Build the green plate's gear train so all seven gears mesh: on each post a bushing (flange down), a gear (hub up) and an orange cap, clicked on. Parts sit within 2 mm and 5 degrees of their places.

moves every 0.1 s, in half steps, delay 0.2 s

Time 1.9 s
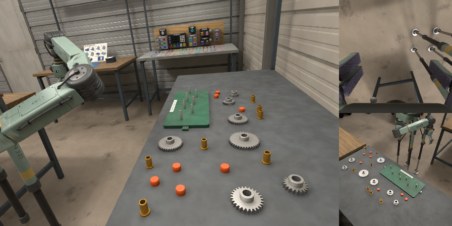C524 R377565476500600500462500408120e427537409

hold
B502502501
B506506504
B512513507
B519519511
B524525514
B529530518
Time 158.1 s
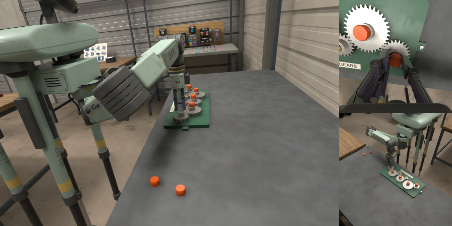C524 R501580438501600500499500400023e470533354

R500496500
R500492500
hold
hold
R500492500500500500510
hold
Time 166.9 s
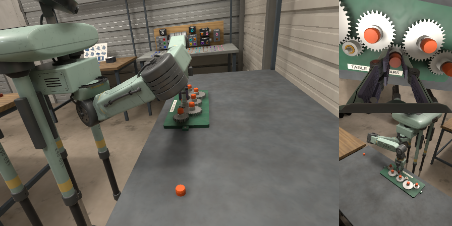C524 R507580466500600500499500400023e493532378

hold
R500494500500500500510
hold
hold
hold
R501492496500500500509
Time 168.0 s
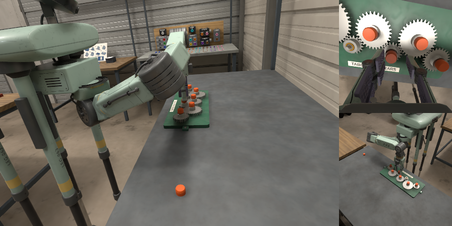C524 R506574461500600500499500400042e488532371

R489498387499504502500e422524417
R490500389498504501500e405502425
R489500385498504501500e394500428
R489500385498504499500e386494440
R491502387500506500500e390502450
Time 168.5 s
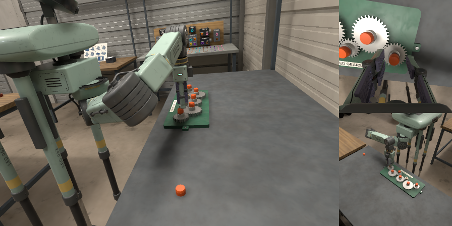C524 R504573431500600500496500400042e465536350

R490500389499506502500e390496462
R491500385498506501500e394498470
R491500387e397492481
R491500387498504499500e408502486
R490500389500506500500e417500493
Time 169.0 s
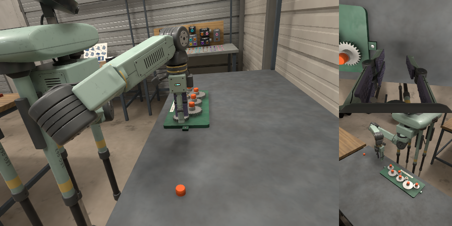C524 R501573400500600501491501400042e435536340

R490500389e423496499
R491500387498504499500e440506499
R491502385498504499500e453518497
R492506390498504501500e463516498
R493518394498504501500e461496506
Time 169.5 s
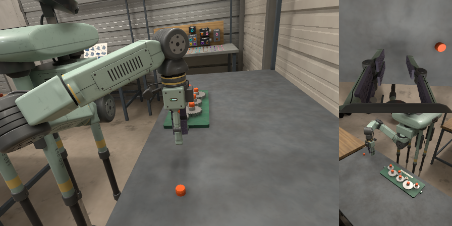C524 R498573369500600501487501401042e416539338

R494538405498504499500e465500505
R494548427
R498546462
R500534485
R501514496
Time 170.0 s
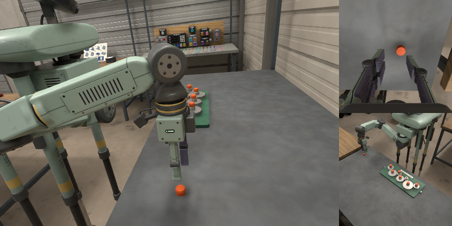C524 R496581345500600501484501401042e408542338

hold
hold
hold
R499512502
R499524502
R500532500
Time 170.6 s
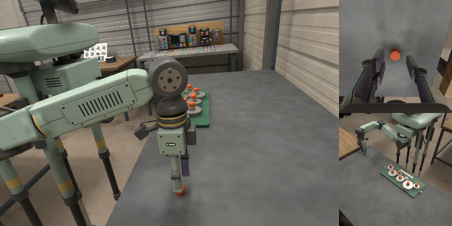C524 R496584344500600500484500401042e408544338

R500530500500500500472
R500522500
R500512500
hold
hold
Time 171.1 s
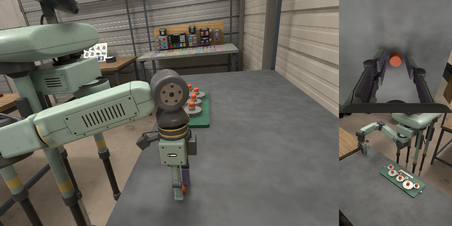C524 R496591344500600500484500401032e407547337

hold
R500482500
R501462502
R502436515
R504420530
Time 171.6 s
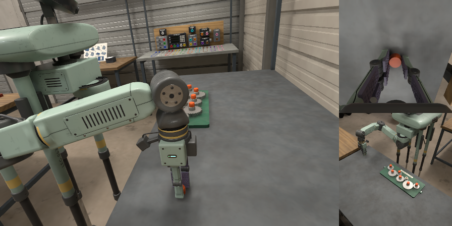C524 R496589344500600500484500401023e407545338

R506430558
R509450584e524456511
R511476601e526462510
R512492605e533472507
R511500607e540474507
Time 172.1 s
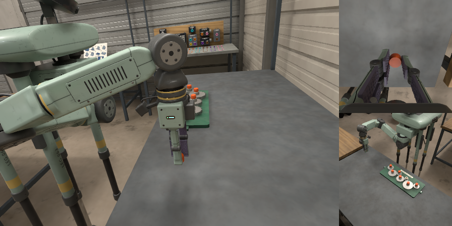C524 R497573358500600499484499401023e413534340

R512500610e545472509
R512502610e560490502
R512502610e573504500
R512502610e574490511
R511500607e573476521
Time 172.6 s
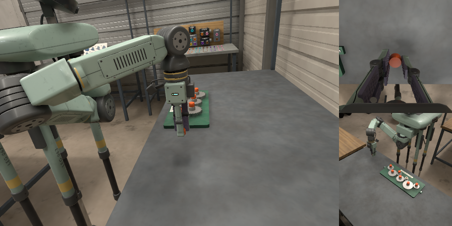C524 R501572388500600499484499401023e428529342

R511500609e588492519
R511500607e605512519
R513500608e608510531
R513500608e605506540
R513500608e602502550
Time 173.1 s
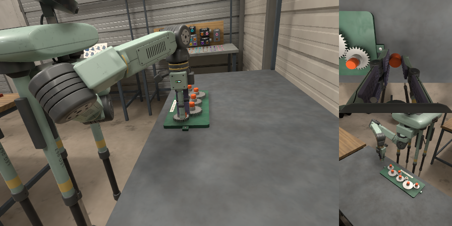C524 R504572417500600499484499401023e453527348

R511500607e591492559
R511502609e595500569
R513500608e591504574
R513500608e591514582
R511500607e577508586
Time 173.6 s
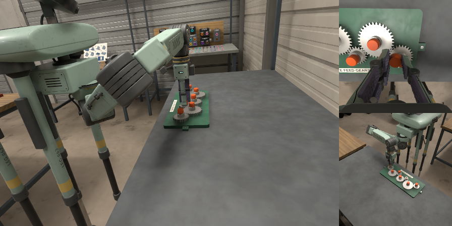C524 R507572447500600499484499401023e480527366

R511500607
R513500608e560500596
R513502601e559518594
R512508597
R509518565
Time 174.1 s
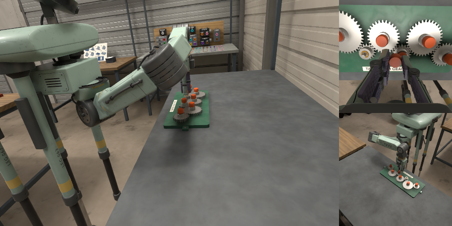C524 R511572476500600500484499401023e499529392

R505524535
R502518513
hold
hold
hold
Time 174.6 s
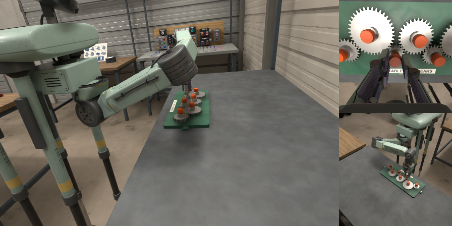C524 R512577489500600500484500401023e502530400

hold
R501502498
hold
R501506498
R501510498
R500514500
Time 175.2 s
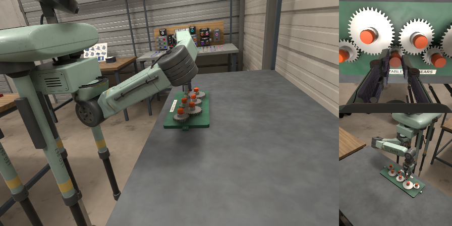C524 R512577489500600500484500401023e502530400

R500518500
R500520500
R500520500
R500524500
R500522500
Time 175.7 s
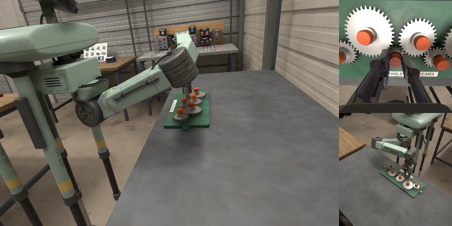C524 R512580489501600500484501401023e503531399

R502508501
R502496501
R500494500
hold
hold
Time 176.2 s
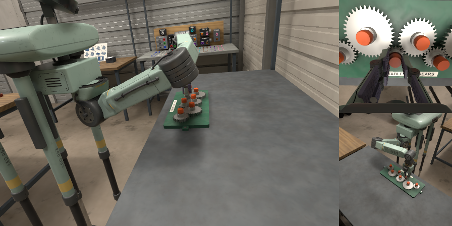C524 R512580489500600500484500401023e503531400

R502494501500500500510
hold
R500496500
hold
R500492500500500500537
R500474500
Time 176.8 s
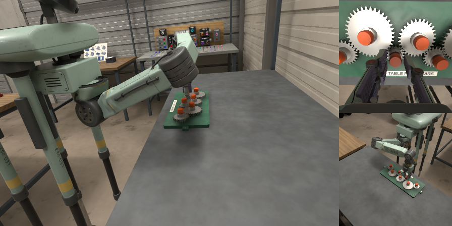C524 R512579489500600500484500401033e503531400

R498446499
R497420497
R493400496
R488394492
R476408483
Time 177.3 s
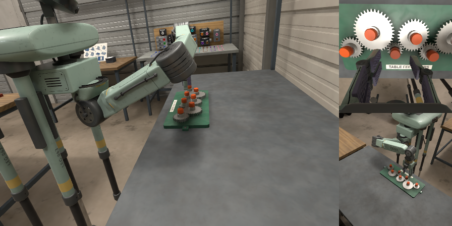C524 R512565488500600500484500401065e500524401

R459430470
R452456463
R459484470
R471498479
R486500490
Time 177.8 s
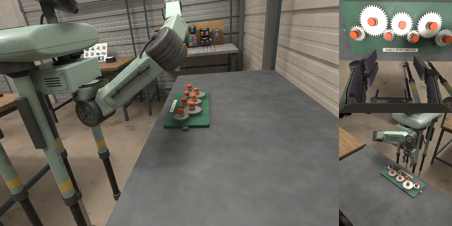C524 R503546482500600501484501401070e494517397

hold
hold
hold
hold
hold
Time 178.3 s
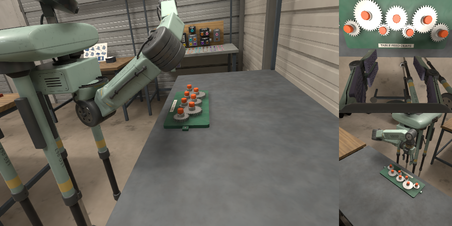C524 R500546480500600500484500401070e494517396

hold
hold
hold
hold
hold
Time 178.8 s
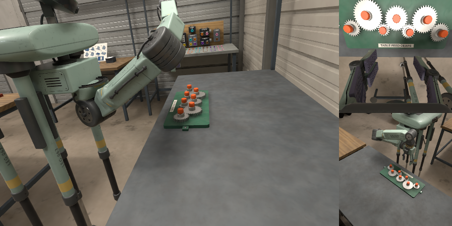C524 R500546480500600500484500401070e494517396

hold
hold
hold
hold
hold
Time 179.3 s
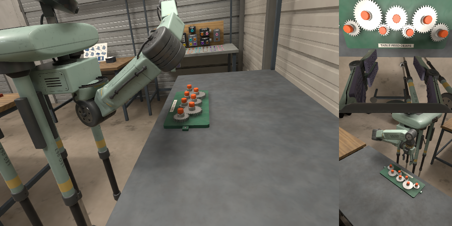C524 R500546480500600500484500401070e494517396

done
